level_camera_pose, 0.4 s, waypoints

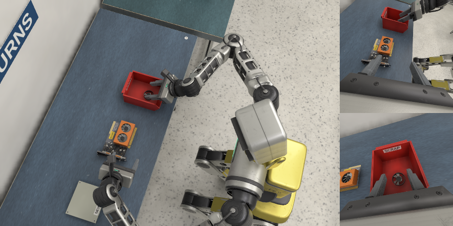R -2 1317 668, -73 64 23, 30 0 95, 56. L -89 1240 347, 22 64 74, 96 0 -28, 78. Base. Camera 1377, 5 92 39, 100 -6 0
R500829417427564523530500595056 L478810337522564574596500472078 B500500500

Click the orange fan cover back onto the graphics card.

R509812414427564523530499595056 L478810337522564574596500471078
